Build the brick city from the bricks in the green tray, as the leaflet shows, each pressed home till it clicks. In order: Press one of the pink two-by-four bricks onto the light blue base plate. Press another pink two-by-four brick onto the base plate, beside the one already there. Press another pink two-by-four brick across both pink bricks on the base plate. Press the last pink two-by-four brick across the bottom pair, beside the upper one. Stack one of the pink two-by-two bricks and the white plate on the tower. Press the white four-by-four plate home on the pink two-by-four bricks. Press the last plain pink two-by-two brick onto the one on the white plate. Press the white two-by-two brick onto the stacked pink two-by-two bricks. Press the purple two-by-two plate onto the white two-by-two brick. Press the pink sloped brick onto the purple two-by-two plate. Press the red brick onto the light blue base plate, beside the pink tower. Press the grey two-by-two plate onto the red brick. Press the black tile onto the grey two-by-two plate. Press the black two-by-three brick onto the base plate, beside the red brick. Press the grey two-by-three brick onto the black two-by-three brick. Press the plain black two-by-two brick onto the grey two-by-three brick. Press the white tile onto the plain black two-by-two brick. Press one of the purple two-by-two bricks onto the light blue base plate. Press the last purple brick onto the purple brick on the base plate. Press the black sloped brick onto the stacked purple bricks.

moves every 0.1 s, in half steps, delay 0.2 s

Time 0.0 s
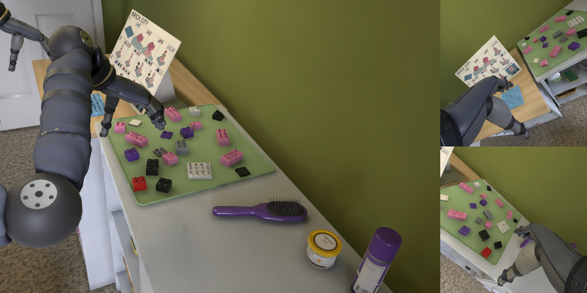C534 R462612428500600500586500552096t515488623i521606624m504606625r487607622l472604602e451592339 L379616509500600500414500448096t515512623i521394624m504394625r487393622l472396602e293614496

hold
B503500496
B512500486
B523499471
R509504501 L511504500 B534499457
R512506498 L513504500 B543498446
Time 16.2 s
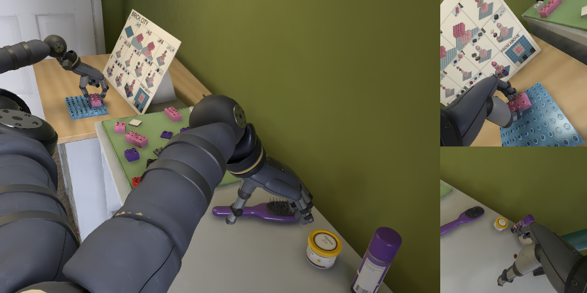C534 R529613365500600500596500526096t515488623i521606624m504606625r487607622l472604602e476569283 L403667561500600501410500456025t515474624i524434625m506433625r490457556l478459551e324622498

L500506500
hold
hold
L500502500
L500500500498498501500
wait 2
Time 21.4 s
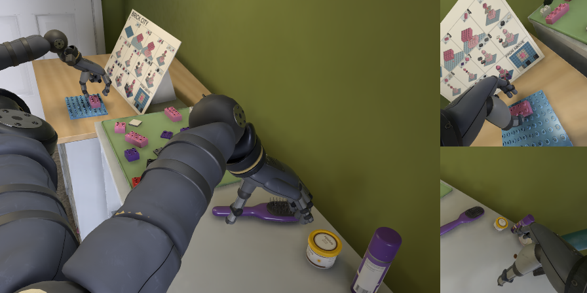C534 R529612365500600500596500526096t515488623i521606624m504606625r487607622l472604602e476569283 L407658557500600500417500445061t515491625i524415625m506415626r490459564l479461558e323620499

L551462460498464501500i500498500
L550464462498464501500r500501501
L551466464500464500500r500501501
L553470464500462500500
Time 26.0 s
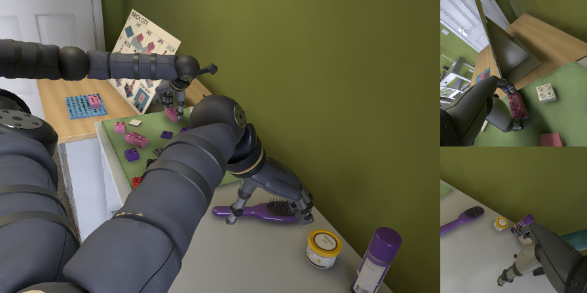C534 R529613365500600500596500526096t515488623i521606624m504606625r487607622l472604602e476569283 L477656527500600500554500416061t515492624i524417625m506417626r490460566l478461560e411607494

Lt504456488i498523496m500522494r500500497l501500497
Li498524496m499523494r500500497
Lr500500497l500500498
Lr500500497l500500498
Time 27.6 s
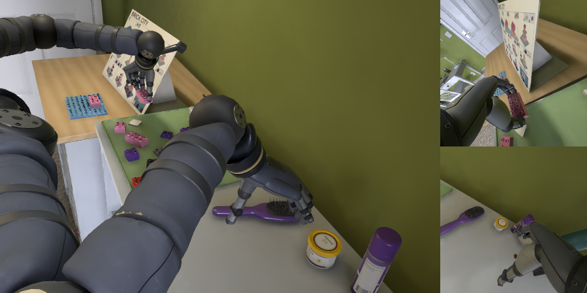C534 R529613365500600500596500526096t515488623i521606624m504606625r487607622l472604602e476569283 L451639524501600501551500414057t515490624i524418625m506418625r490457556l478459551e384591513

Re500500500 L398502535498504501500e395454511
L403510542498506501500e399480503
L409518548e401498496
L414524555498504501500e409504491
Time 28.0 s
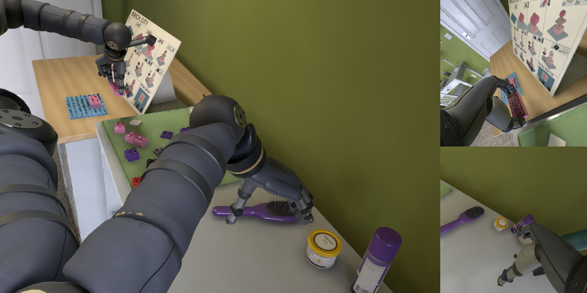C534 R529613365500600500596500526096t515488623i521606624m504606625r487607622l472604602e476569283 L429638530501600501548500412057t515490624i524418625m506418625r490457556l478459551e362581518

L420530561498504501500e419506489
L428536565500506500500e432510484
L434544569e441522483
L443550566503504501500e455518487
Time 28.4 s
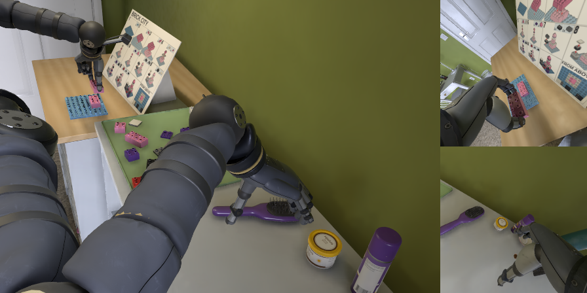C534 R529613365500600500596500526096t515488623i521606624m504606625r487607622l472604602e476569283 L411643542501600499545499410057t515490624i524418625m506418625r490457556l478459551e342581516

L453554558
L468552541500502500500
L484548521
L495532508
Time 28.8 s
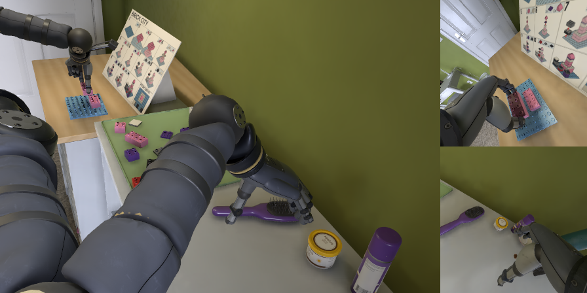C534 R529613365500600500596500526096t515488623i521606624m504606625r487607622l472604602e476569283 L397655557500600500542500409057t515490624i524418625m506418625r490457556l478459551e332585513

L499514503
L500502500502500499500
Lt503456488m500522495
hold
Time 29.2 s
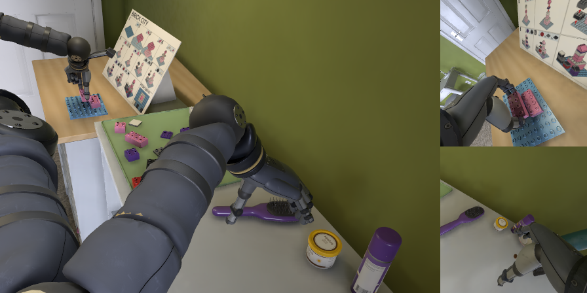C534 R529613365500600500596500526096t515488623i521606624m504606625r487607622l472604602e476569283 L396660559500600499541499409057t515490624i524418625m506418625r490457556l478459551e332587513

L497506499
L492518496
L492526496
L495528498
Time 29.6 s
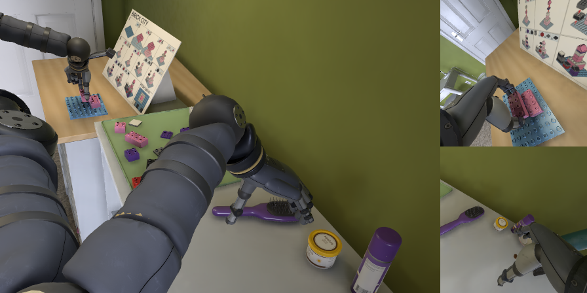C534 R529613365500600500596500526096t515488623i521606624m504606625r487607622l472604602e476569283 L396661558500600500541500409057t515490624i524418625m506418625r490457556l478459551e332587513

L500522500
L504512500
L504504500
L501502502
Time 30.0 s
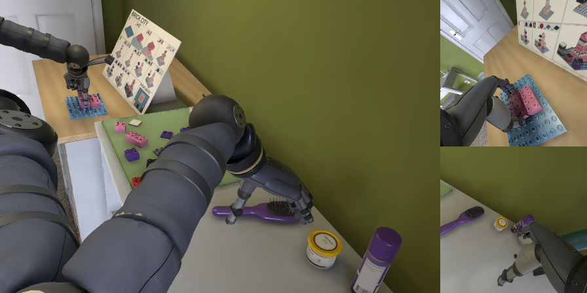C534 R529613365500600500596500526096t515488623i521606624m504606625r487607622l472604602e476569283 L395666558500600500541500409057t515490624i524418625m506417625r490457556l478459551e333589513

L498502501
L499502498499498498500
L501502497
L504502499500500500500
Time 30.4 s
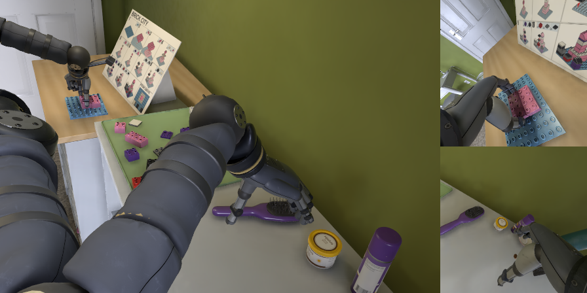C534 R529613365500600500596500526096t515488623i521606624m504606625r487607622l472604602e476569283 L395667558501600500541500409057t515490624i524418625m506417625r490457556l478459551e333589513

L504502500500504500500
L501502504500508500500
hold
L496502501500498500500
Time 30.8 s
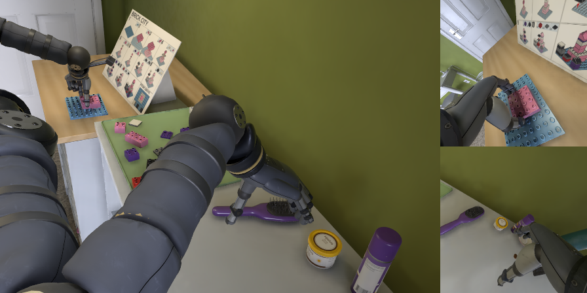C534 R529613365500600500596500526096t515488623i521606624m504606625r487607622l472604602e476569283 L396667558501600500540499409057t515490624i524418625m506418625r490457556l478459551e333589513

L496502500500494500500
L497502497
L499504498
L500506500
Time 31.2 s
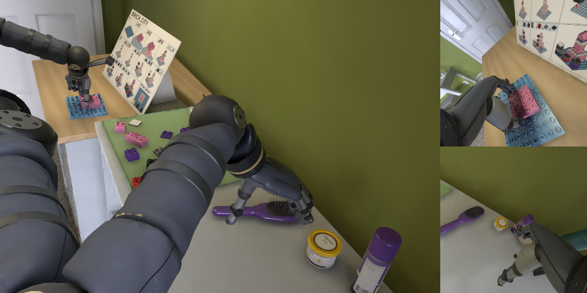C534 R529613365500600500596500526096t515488623i521606624m504606625r487607622l472604602e476569283 L395667558501600500541500409057t515490624i524418625m506417625r490457556l478459551e333589513

L500512500
L500520500
L500528500498502501500
L500538500496502500500
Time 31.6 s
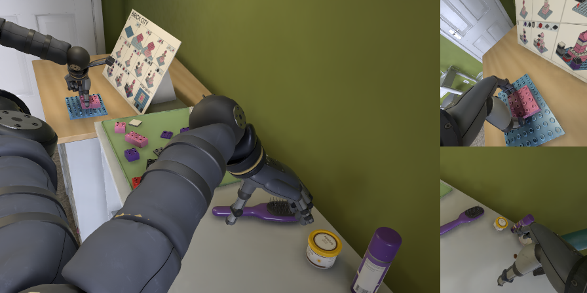C534 R529613365500600501596500526096t515488623i521606624m504606625r487607622l472604602e476569283 L395667558501600501541500409057t514490624i524418625m506417625r490457556l478459551e333589514

L498540501493500498500
hold
L499534498499502503500
L499534498504502505500
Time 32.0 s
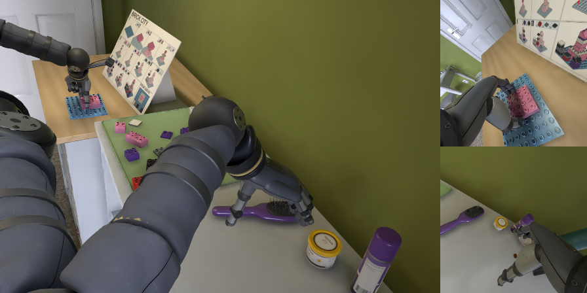C534 R529613364500600501596500526096t515488623i521606624m504606625r487607622l472604602e476569283 L395669558503600500541499409057t514490624i523418625m506418625r490457556l478459551e333590513

L499532498504500505500
hold
L499528498
L498520501494502500500
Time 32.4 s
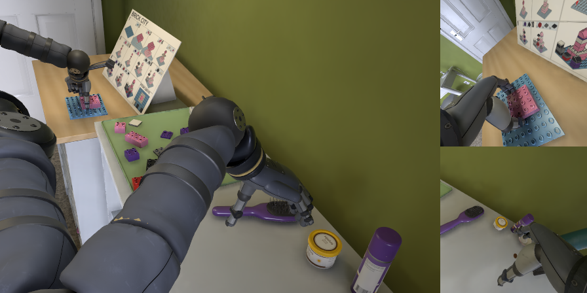C534 R529613364500600501596500526096t515488623i521606624m504606625r487607622l472604602e476569283 L396669558501600503541503409057t514490624i523418625m506418625r490457556l478459551e334590514

L498514501494502500500
L499508498
L499506498e503494501
hold
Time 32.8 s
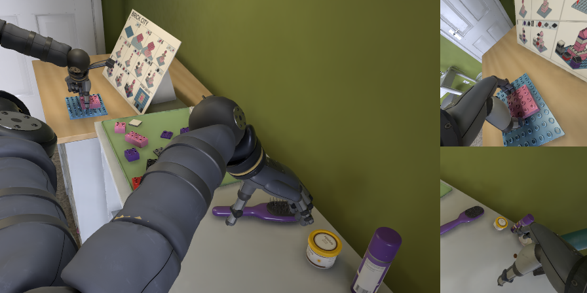C534 R529613365500600501596500526096t515488623i521606624m504606625r487607622l472604602e476570283 L395669558501600501541501409057t514490624i523418625m506418625r490457556l478459551e333590514

hold
hold
L500504500
L500500500t503466493i499517498m500517496
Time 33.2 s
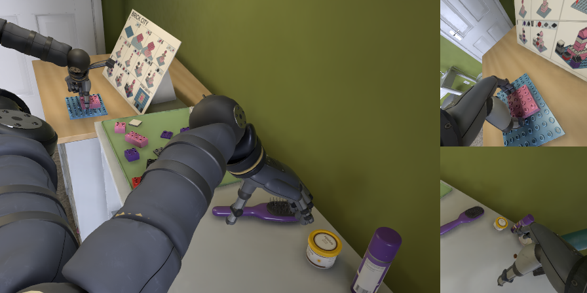C534 R529613365500600500596500526096t515488623i521606624m504606625r487607622l472604602e476569283 L395669558501600501541501409057t514490624i524418625m506418625r490457556l478459551e334589514

Lt501488499i500506500m500506499
Lt500501500i500499500m500499500
Lt500502500i500498500m500498500
Lt500502500i500497500m500497500
Lt500503500i500496500m500496500
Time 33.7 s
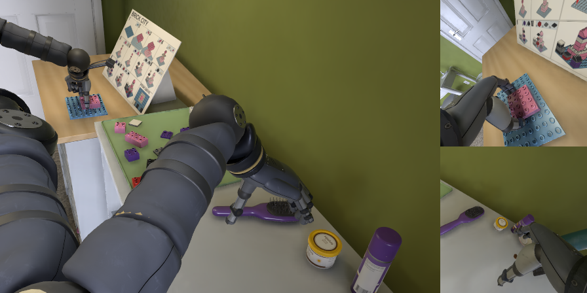C534 R529613365500600500596500526096t515488623i521606624m504606625r487607622l472604602e476569283 L395669558501600501541500409061t515492624i524417625m506417625r490457556l478459551e334589514

Lt500508499i500492500m500491500r500502504l500500503
Lt500504500i500495500m500494500r500501504l500501503
Lt500501500i500498500m500499500r500502507l501502506
Lt501498500m500502500l500501504
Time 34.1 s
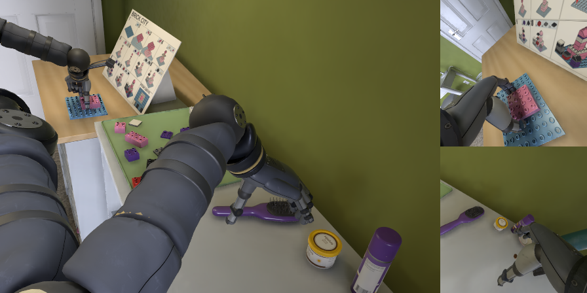C534 R529613365500600500596500526096t515488623i521606624m504606625r487607622l472604602e476569283 L395669558501600500541500409073t514498624i524411625m506410625r490458558l478459552e334589514

L500496500t501498500r500500504l500500503
L500478500t500498500i500501500r500500502l500500502
L503458497t500495500i500505500m500504500r500500503l501501503
L516440479500508500500t500487500i500513500m500512500
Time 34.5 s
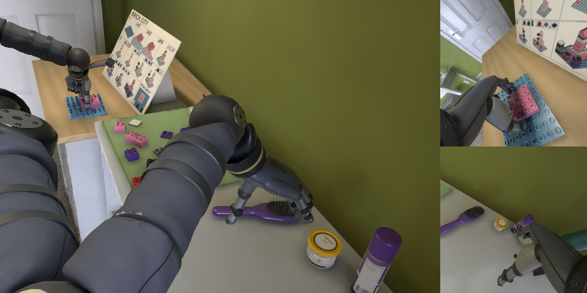C534 R529613365500600500596500526096t515488623i521606624m504606625r487607622l472604602e476569283 L395668558501600500541500409072t515497624i524410625m506410625r490459564l478460557e333589514

L530430461500516500500t500487500i500513500m500512500
L546436445500522500500t500498500i500501500m500501500
L554448433498526501500t501489499i499504500m500504499r500500499l500500499e510484505
L560456425498530501500t500499500i500503500m500504500r500501500l500499500e520484508
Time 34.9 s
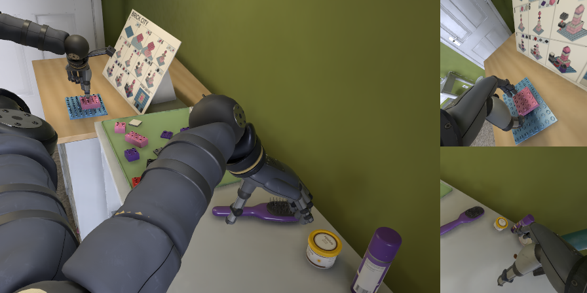C534 R529612365500600500596500526096t515488623i521606624m504606625r487607622l472604602e476569283 L400655553501600501534500406048t515485624i524422625m506421625r490459566l479461560e331586513

L563462422500532500500t500496500m500505500e529488509
L565468421500532500500t500493500i500504500m500504500l501500500e534490511
L565472421498532501500t501477495i499511498m500509497r500500497l500500497
L565478421498532501500t500501500i500499500m500500501r500499500l500501500
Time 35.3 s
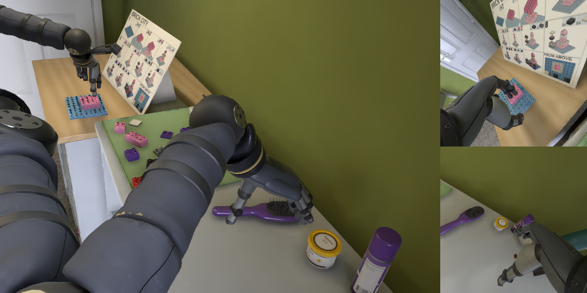C534 R529612365500600500596500526096t515488623i521606624m504606625r487607622l472604602e476569283 L413645536501600500512500401043t515482624i524425625m506424625r490460566l479461560e335583514

L564480419500532500500i500497500m500498501l500500501
L566486418500534500500
L566490418500534500500r500500501e567494509
L566492418500532500500e572492505
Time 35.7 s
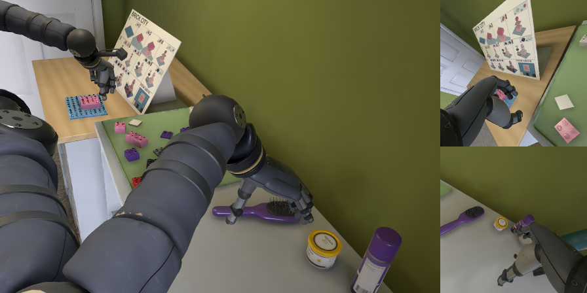C534 R529613365500600500596500526096t515488623i521606624m504606625r487607622l472604602e476569283 L427641519501600500487500401038t515478624i524426625m506426625r490460566l479461560e345582517

L566496418500532500500e575496502
L568504418498534501500e577502500
L564512419498534501500e576504493
L557522428500530500500
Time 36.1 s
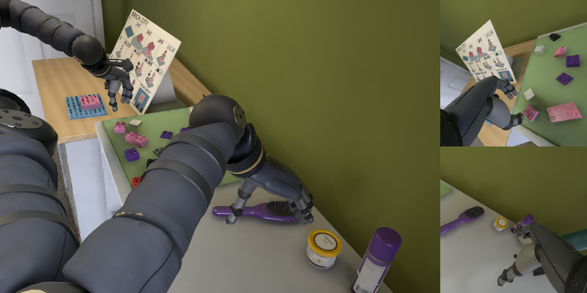C534 R529613365500600500596500526096t515488623i521606624m504606625r487607622l472604602e476569283 L443640498500600500460500408042t515482624i523425625m506425625r490460566l479461560e365581518

L548532440500524500500
L531540463499514498500
L513538484499506498500
L502524495
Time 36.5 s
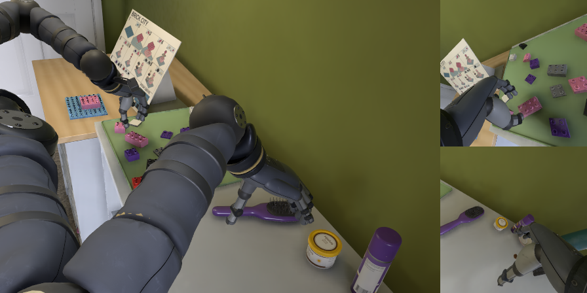C534 R529613365500600500596500526096t515488623i521606624m504606625r487607622l472604602e476569283 L453645486499600500445500417042t515482624i523425625m506425625r490460566l479461560e376583516

L499508498
hold
hold
L499510503500502500500
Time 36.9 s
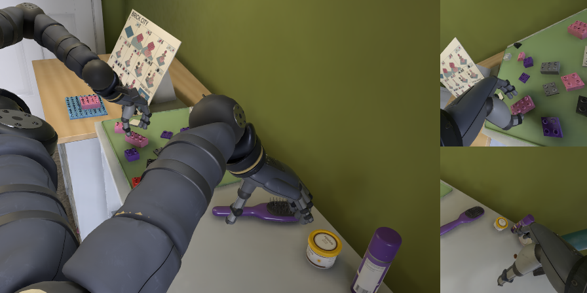C534 R529613365500600500596500526096t515488623i521606624m504606625r487607622l472604602e476569283 L454649485500600500444500417042t515482624i523425625m506425625r490460566l479461560e378587515

L499522503
L499528503
L500526500
L500520500e502506499
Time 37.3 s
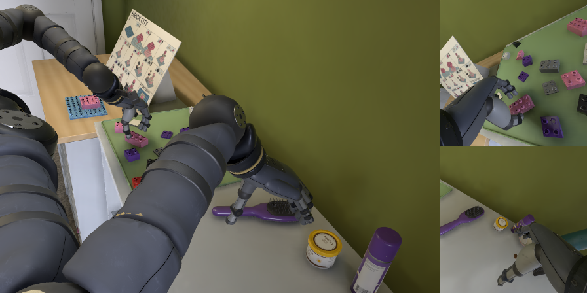C534 R529613365500600500596500526096t515488623i521606624m504606625r487607622l472604602e476569283 L454652485500600500443500418042t515482624i523425625m506425625r490460566l479461560e378588515

L500512500
hold
hold
Lt500495500i500503500m500504500
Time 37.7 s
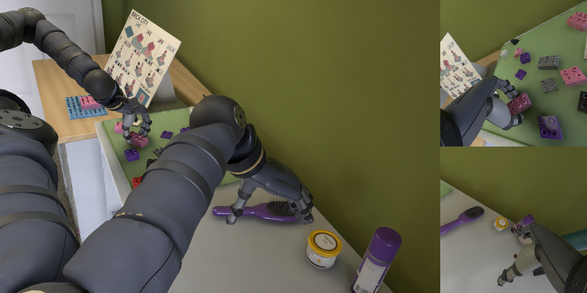C534 R529613365500600500596500526096t515488623i521606624m504606625r487607622l472604602e476569283 L454656485500600500443500418042t515482624i523425625m506425625r490460566l479461560e378590515

L500500500i500504500m500505500
Lt500495500i500504500m500505500
Lt500496500i500504500m500505500
Lt500497500i500504500m500505500
Lt500497500i500504500m500505500
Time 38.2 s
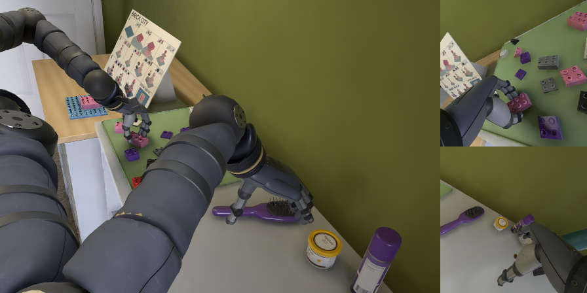C534 R529613365500600500596500526096t515488623i521606624m504606625r487607622l472604602e476569283 L454656485500600500443500418033t515477624i523429625m506429625r490460566l479461560e378590515

Lt500502500i500504500m500500499
Lt500494499i500502500m500504499r500500499l500500499
Lt502477494i499509498m500511496r500500497l500500498
Lt504462486i498515495m499518493l501500497
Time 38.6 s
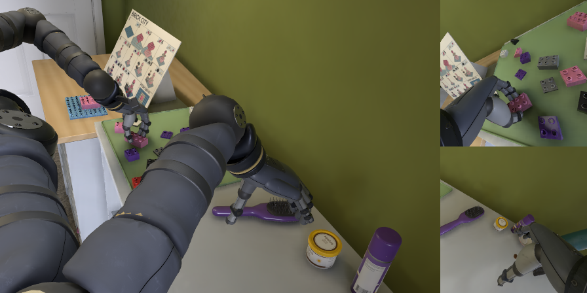C534 R529613365500600500596500526096t515488623i521606624m504606625r487607622l472604602e476569283 L454656485500600500443500418029t515477624i524432625m506433626r490460566l479461560e378590515

Lt504459482i498519493m499520491r500500497
Lt504460482i497521493m499522490r500500497l501499497
Lr500500497
Lr500500497l500500498
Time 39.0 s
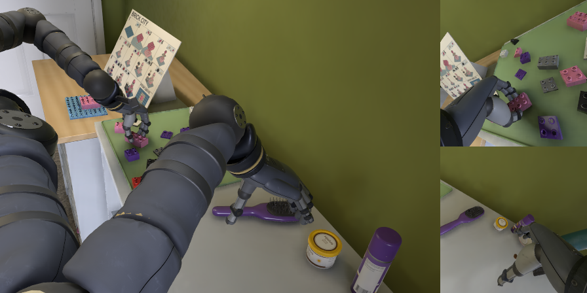C534 R529613365500600500596500526096t515488623i521606624m504606625r487607622l472604602e476569283 L454656485500600500443500418025t516473624i524433625m507433625r490460563l479461557e378590515

Lr500500497l500500498
L498498501
L497480503r500499497l500499498
L491460512500496500500
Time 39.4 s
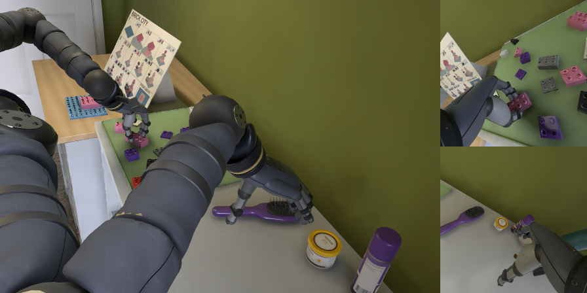C534 R529613365500600500596500526096t515488623i521606624m504606625r487607622l472604602e476569283 L454656485500600500443500418025t516473624i523433625m508433625r490460560l479460555e378590515

L476446532500488500500
L460444553500480500500r499499499l500499498e448466510
L449452570500474500500e432466512
L442462581500470500500e426476508
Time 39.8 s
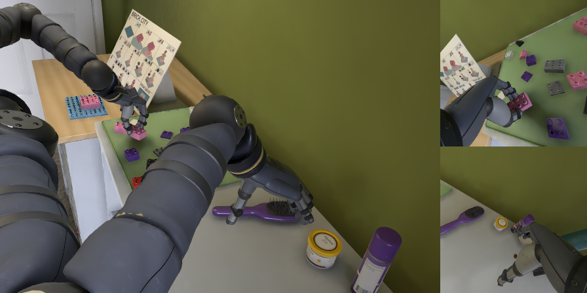C534 R529613365500600500596500526096t515488623i521606624m504606625r487607622l472604602e476569283 L450647490500600500448500414025t516473624i523433625m508433625r490459557l479459552e371585517

L439470584500468500500r500499499e424484502
L439476584500468500500e425488500
L437484585501468502500e431494498
L435490585501468502500e438498493
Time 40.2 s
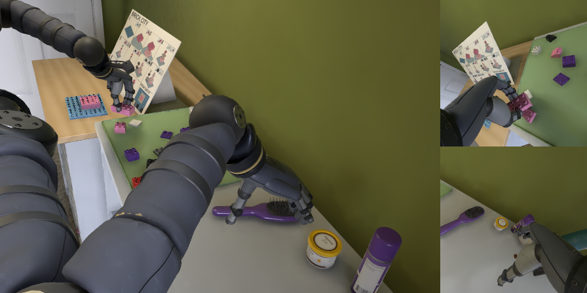C534 R529613365500600500596500526096t515488623i521606624m504606625r487607622l472604602e476569283 L440640505500600500466500406025t516473624i523433625m508433625r490458557l478458551e359581518

L435498585500468500500e441498490
L438506587500468500500e450502491
L440512586500468500500e458506490
L437518585501468502500e462506490
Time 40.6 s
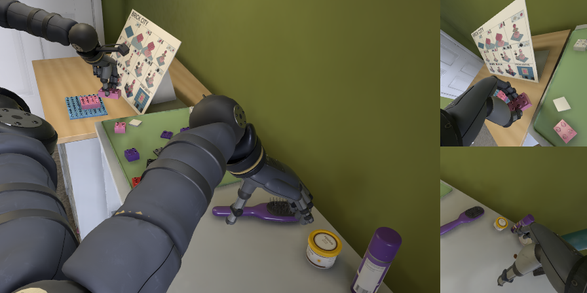C534 R529613365500600500596500526096t515488623i521606624m504606625r487607622l472604602e476569283 L426638524500600500489500401025t516473624i523433625m508433625r490458556l478458551e344580517

L437526583503468501500e469506490
L440532582502468499500
L442538581500470500500
L444544578500470500500
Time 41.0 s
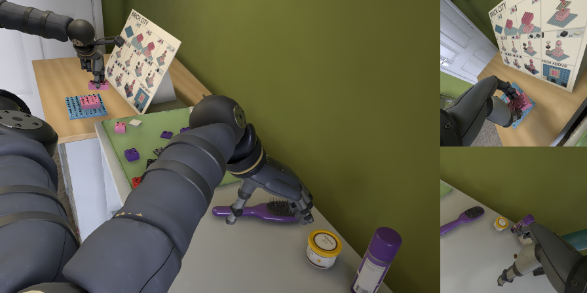C534 R529613365500600500596500526096t515488623i521606624m504606625r487607622l472604602e476569283 L412641542500600500513500401025t516473624i523433625m508433625r490458556l478458551e336581515

L452550567502474499500
L462554552503480501500
L476550532501488502500
L488542515500494500500
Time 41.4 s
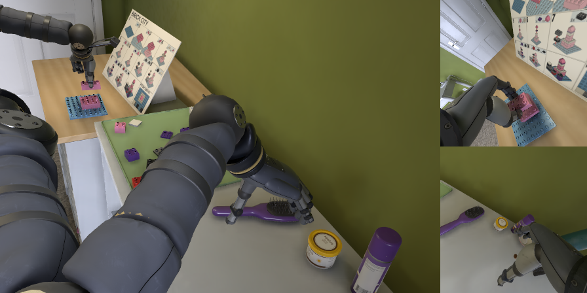C534 R529613365500600500596500526096t515488623i521606624m504606625r487607622l472604602e476569283 L401651559500600500535499406025t516473624i523433625m508433625r490458556l478458551e333584514

L497524503
hold
Lt505460482i498520493m497523490r500499500
hold
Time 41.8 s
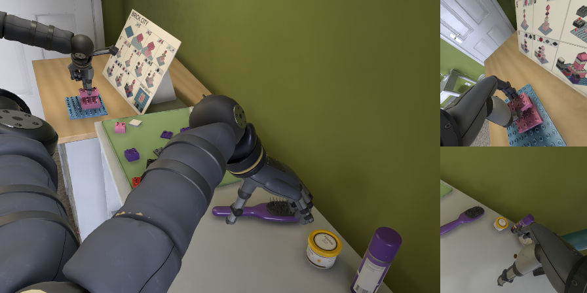C534 R529613365500600500596500526096t515488623i521606624m504606625r487607622l472604602e476569283 L397660563500600499540500408025t516473624i523433625m508433625r490458556l478458551e334587514

L500500500
L500506500502500499500
L497512499502502499500
L499512498
